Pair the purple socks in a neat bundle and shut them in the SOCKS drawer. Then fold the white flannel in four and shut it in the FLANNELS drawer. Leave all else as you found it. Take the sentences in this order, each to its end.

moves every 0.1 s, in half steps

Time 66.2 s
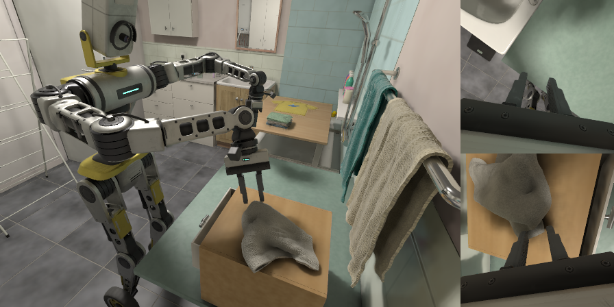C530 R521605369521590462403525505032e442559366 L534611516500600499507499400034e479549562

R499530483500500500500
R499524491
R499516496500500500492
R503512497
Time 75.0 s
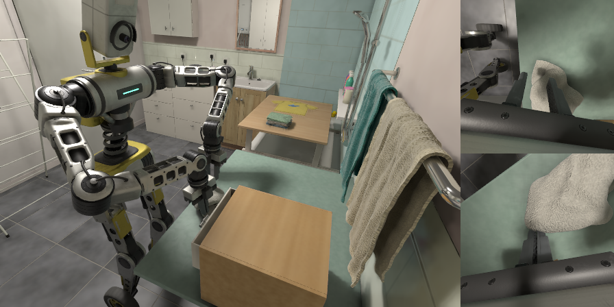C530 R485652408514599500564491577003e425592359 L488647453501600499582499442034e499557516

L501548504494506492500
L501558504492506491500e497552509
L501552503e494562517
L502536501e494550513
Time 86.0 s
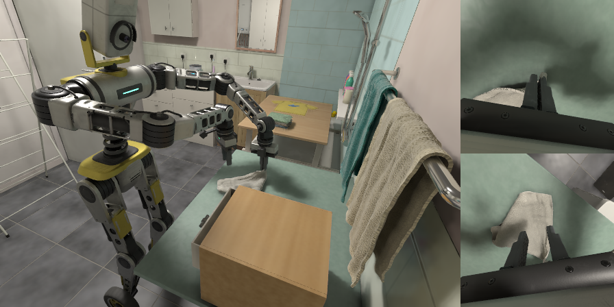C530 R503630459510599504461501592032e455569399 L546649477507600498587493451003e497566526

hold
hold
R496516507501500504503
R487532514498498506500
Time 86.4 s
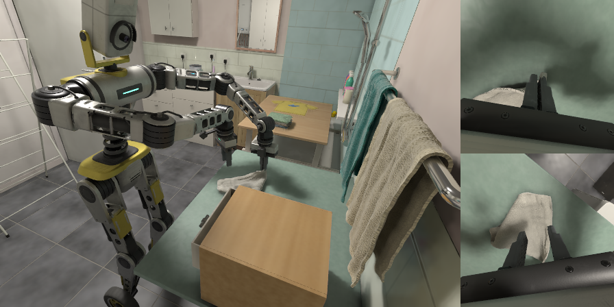C530 R503632460508600504460500592035e455569400 L546649477507600498587493451003e497566526

R476556526497498509500
R472572533496496511500
R473564529496496511500
R483542520497498508500
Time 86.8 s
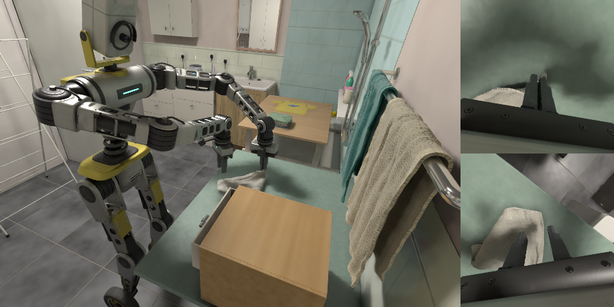C530 R498644466500600501458499591035e454576408 L546649477507600498587493451003e497566526

R490520509499500504500
R497508503
hold
hold
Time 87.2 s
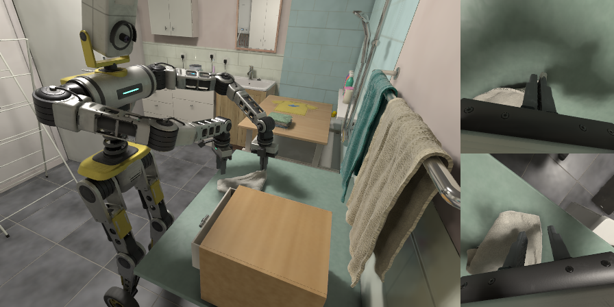C530 R497646466499600501458499591035e454578410 L546649477507600498587493451003e497566526

R499512502496502499500
R499528502492502497495
R499546502491504495500
R500556500489506494500
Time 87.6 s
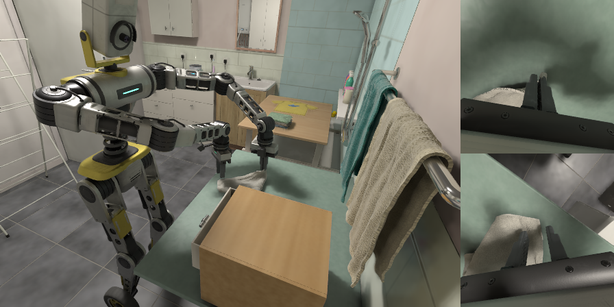C530 R497653467502600495460505592030e453580413 L546649477507600498587493451003e497566526

R498548499
R500534500
R501524498
R501516498500500500492
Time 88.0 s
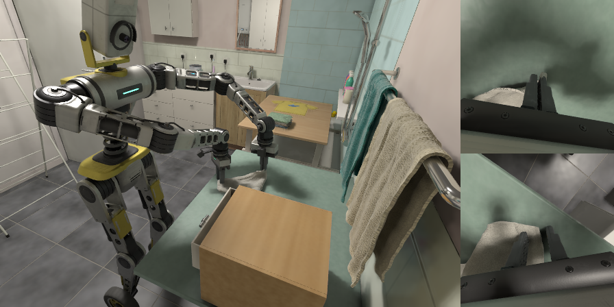C530 R497660467502600493462507592030e451584417 L546649477507600498587493451003e497566526

R501508496
R502504494500500500493
R503504492
R503504491500500500494
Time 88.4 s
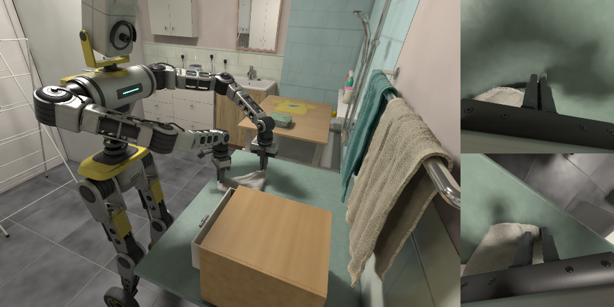C530 R497661466503600493462507592009e451584417 L546649477507600498587493451003e497566526

R504504489
R503504491500500500495
R504504489
R503504491
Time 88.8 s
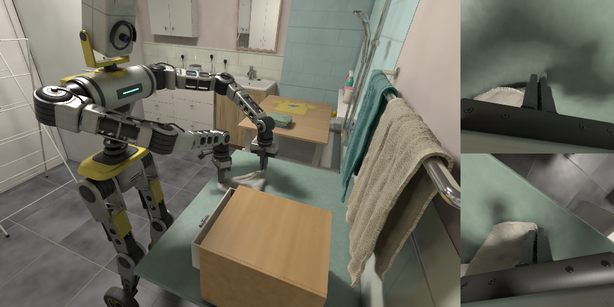C530 R498661464503600493461507592003e451584416 L546649477507600498587493451003e497566526

R503506492
hold
hold
R499492489500496500500 L495492503
R495474484502490501500 L489480507
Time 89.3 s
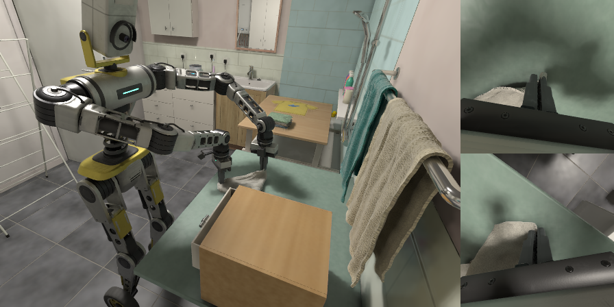C530 R498660463503600493460507592003e452583414 L546649477507600498587493451003e497565527

R491446476504482499500 L477462511
R487422470505476497500 L468450514500498500500
R485408463505472497500 L463442517
R485406463506470500500 L460438518
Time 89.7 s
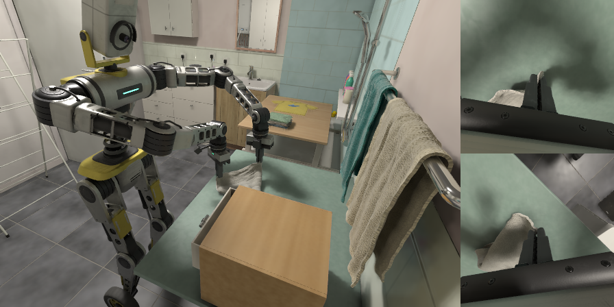C530 R495645457506600498446505584003e454575400 L540639480507600498587493452003e495559535

R487406464504470499490 L459434516499498502500
R487406464504470499500 L459432516
R491406465503472499500 L459428516
R492408468501472498500 L458422513500498500500e480464535
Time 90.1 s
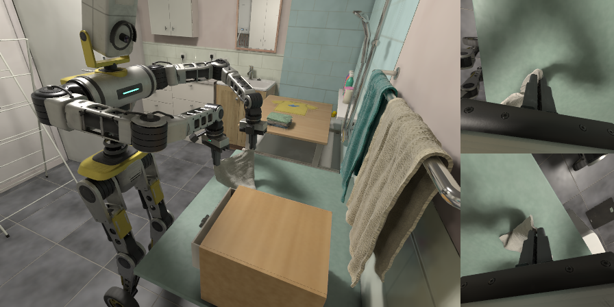C530 R493625450507600502430503571003e452564386 L531624484507600498588493453003e491553545

R495412471499474497500e492456468 L456420511501498498500
R496414473498474499500e490462473 L456418511e476468532
R498416474498474499500 L458416511500498500500
R500414475499476497500 L459414509498498499500
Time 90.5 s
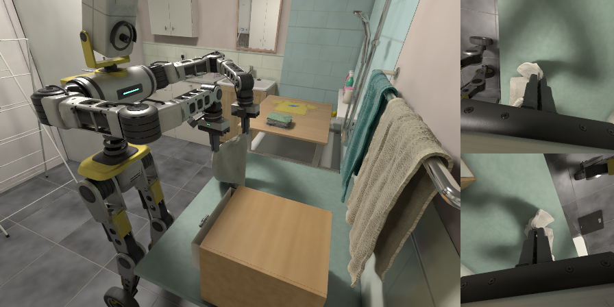C530 R492606444508600503417505556003e450555380 L522607486509600498588491454003e486546552

R498418474499476497500 L458418507
R498422476499476497500 L461422508501500498500
R500440481499482497500 L470440507
R500462487498488499500 L480462504500498500500
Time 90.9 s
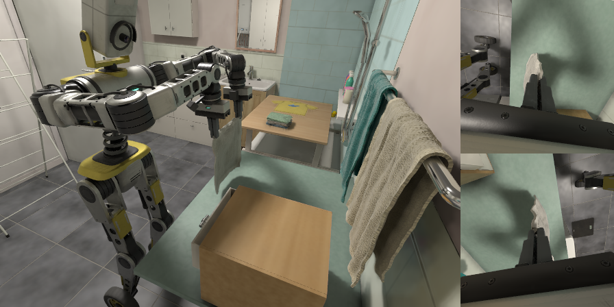C530 R491591439510599504410507542003e448548377 L514591488510599497588490454003e482542556

R500482494 L491482501
hold
hold
L500500500
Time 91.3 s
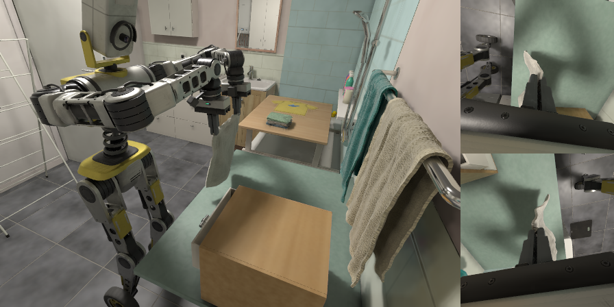C530 R491588438509600503409507540003e448546377 L513588488510599497589490455003e482541556

hold
hold
hold
hold
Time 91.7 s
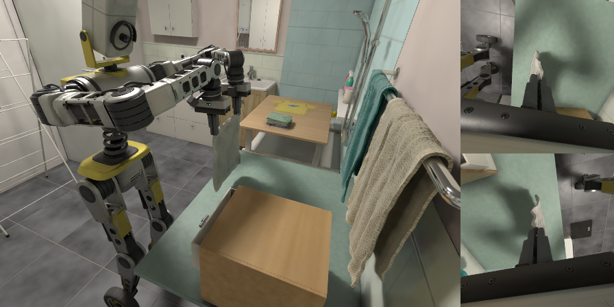C530 R491588438509600503409507540003e448546377 L512588488510599497589490455003e482541556

hold
hold
hold
hold
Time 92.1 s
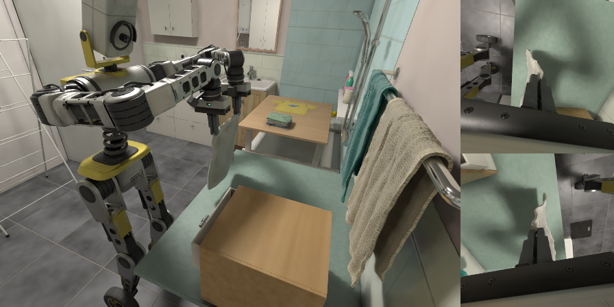C530 R491588438509600503409507540003e448546377 L513588488510599497589490455003e482541556

hold
hold
hold
hold
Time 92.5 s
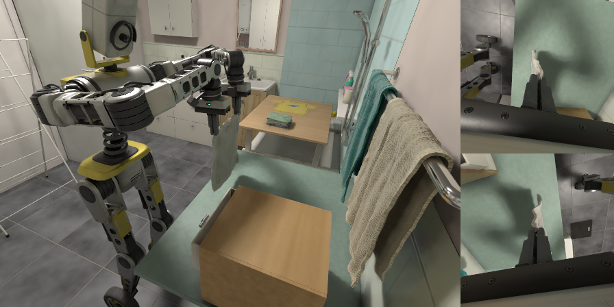C530 R491588438509600503409507540003e448546377 L513588488510599497589490455003e482541556

hold
hold
hold
hold
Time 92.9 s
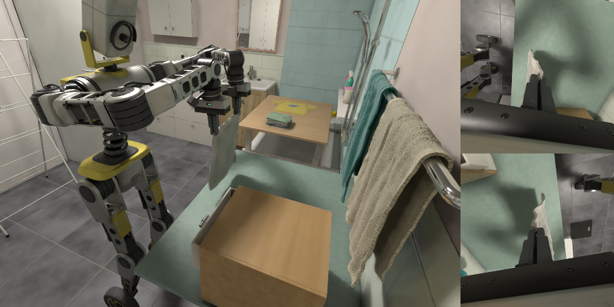C530 R491588438509600503409507540003e448546377 L513588488510599497589490455003e482541556

hold
hold
hold
hold
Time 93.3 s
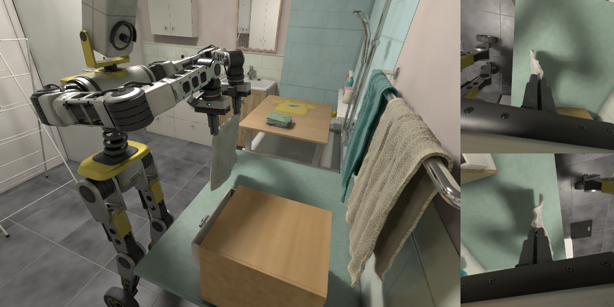C530 R491588438509600503409507540003e448546377 L513588488510599497589490455003e482541556

hold
hold
hold
hold
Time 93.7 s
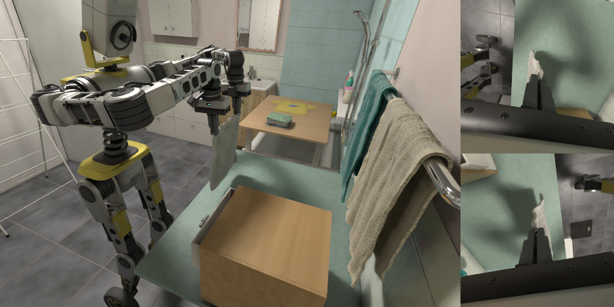C530 R491588438509600503409507540003e448546377 L513588488510599497589490455003e482541556

hold
hold
hold
hold
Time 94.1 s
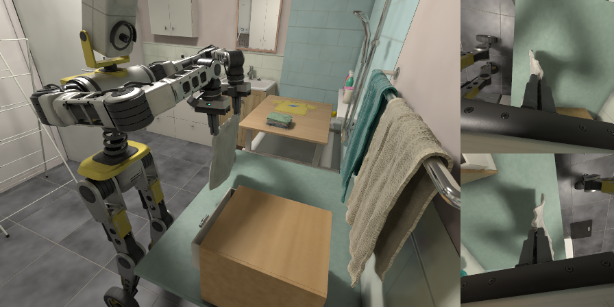C530 R491588438509600503409507540003e448546377 L513588488510599497589490455003e482541556

hold
hold
hold
hold
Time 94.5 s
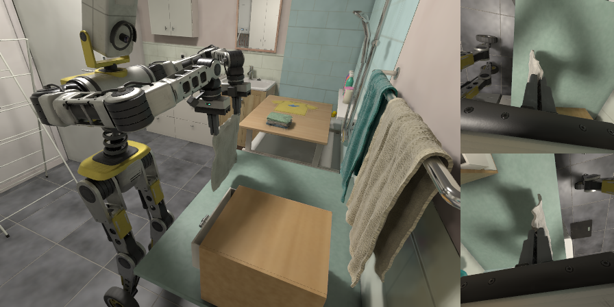C530 R491588438509600503409507540003e448546377 L513588488510599497589490455003e482541556

hold
hold
hold
hold
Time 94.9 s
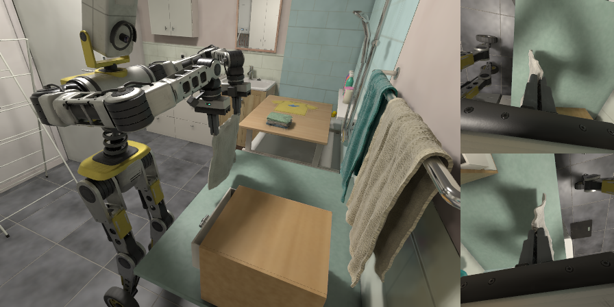C530 R491588438509600503409507540003e448546377 L513588488510599497589490455003e482541556

hold
hold
hold
hold
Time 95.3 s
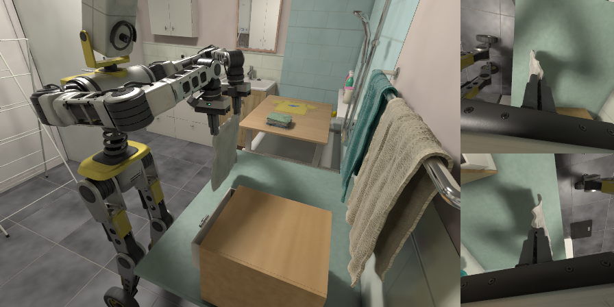C530 R491588438509600503409507540003e448546377 L513588488510599497589490455003e482541556

hold
hold
hold
hold
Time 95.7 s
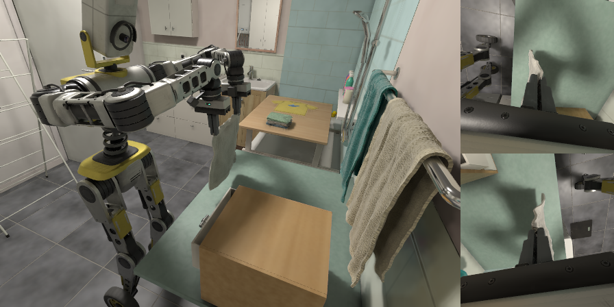C530 R491588438509600503409507540003e448546377 L513588488510599497589490455003e482541556

hold
hold
hold
hold
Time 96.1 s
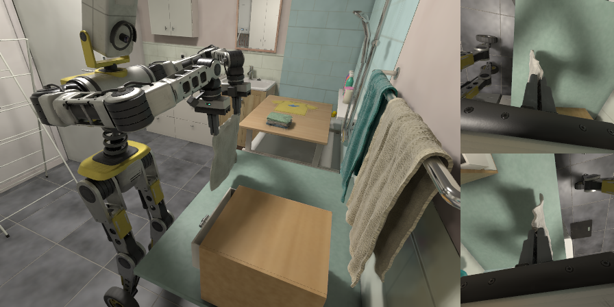C530 R491588438509600503409507540003e448546377 L513588488510599497589490455003e482541556

hold
hold
hold
hold
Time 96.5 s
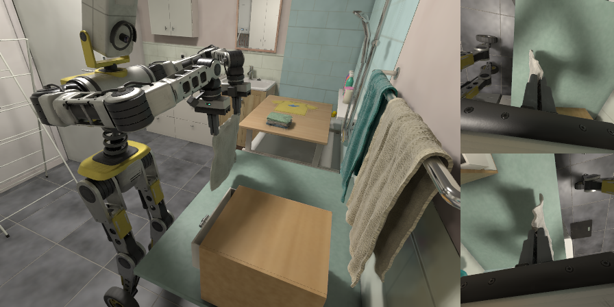C530 R491588438509600503409507540003e448546377 L513588488510599497589490455003e482541556

hold
hold
hold
hold
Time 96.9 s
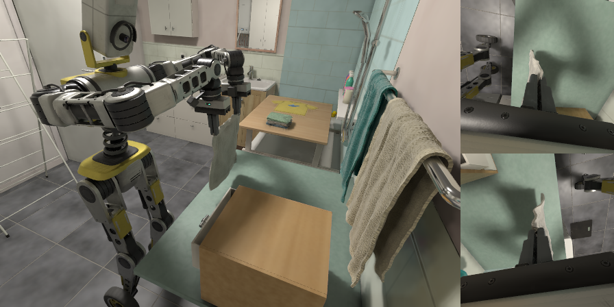C530 R491588438509600503409507540003e448546377 L513588488510599497589490455003e482541556

hold
hold
hold
hold
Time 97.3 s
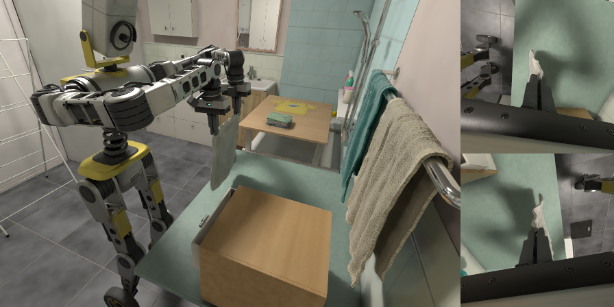C530 R491588438509600503409507540003e448546377 L513588488510599497589490455003e482541556

R495516503 L495516503
R489532502 L490532505500498500500
R489550501 L492550506498494499500
R501558496501498498500 L503560503498494499500e498512506
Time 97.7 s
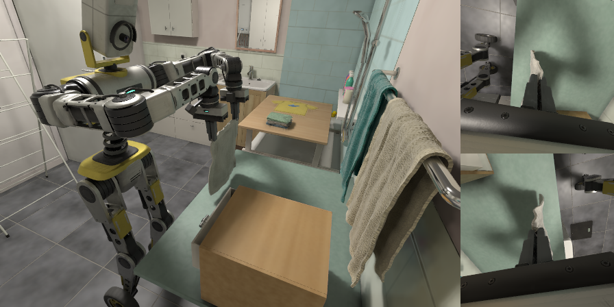C530 R490596438510599503409507540003e447549375 L511596489510599497590489457003e481544558

R537552483 L538552488499496497500e514504484
R572538469499500497500 L576536469
R591530461499500496500 L592530459499500497500
R594532460 L591530461497500495500
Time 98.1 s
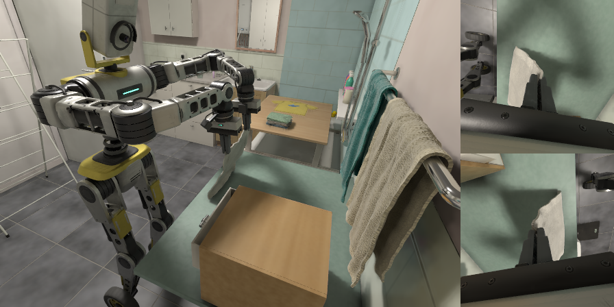C530 R505604432511599503409509540003e449554377 L526605482511599496590488458003e487545550

R581544466499500496500 L581542466
R567560472497500495500 L568558472
R552572477 L554574478
R542580482 L542580482
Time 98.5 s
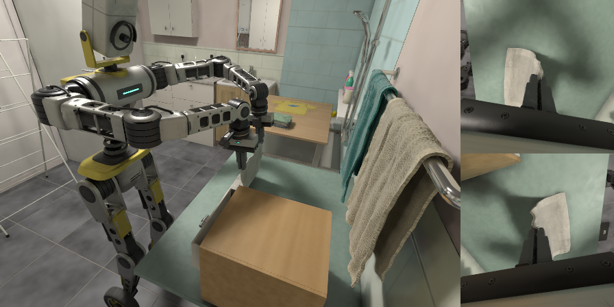C530 R518618426513599502409511540003e451560383 L540618477512599496590487458003e493549539

R534584486 L535584484
R532582487 L532580486
R527564488 L527564488
R520544492 L520544492
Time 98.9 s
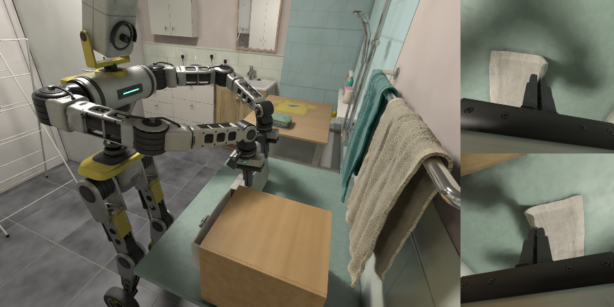C530 R524632424513599502409511540003e453569389 L545632474512599496590487458003e496557532

R510522497 L510522497
L503506499
hold
hold
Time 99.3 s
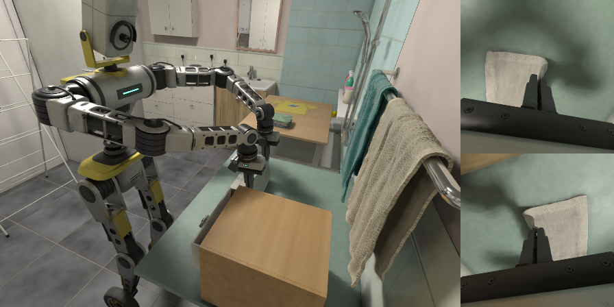C530 R525635423513599502409511540003e453570391 L547635474513599496590486458003e497559530

hold
hold
hold
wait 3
R489504502 L488504504e499494508
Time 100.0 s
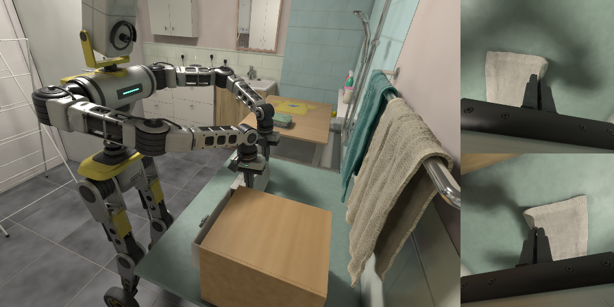C530 R525635423513599502409511540003e453570391 L547635474513599496590486458003e497559530

R473510506497498501500 L474512508e496494518
R450520511499498504500 L452522516501500503500e492498529
R436530514498498506500 L436532521503500505500
R435544516 L435544522
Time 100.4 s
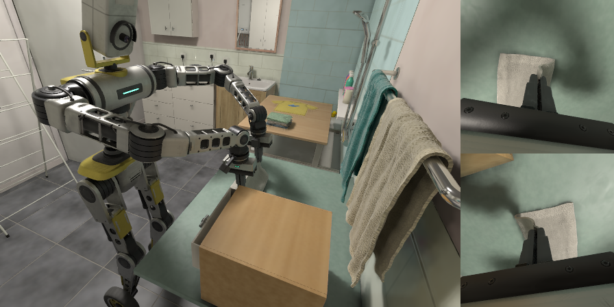C530 R516639425512599501408510539003e451572384 L537639477511599496590488458003e495558536

R441552518 L442552521501498504500
R449556519 L449558521
R456556517501500503500 L458558519
R468552513 L470552515
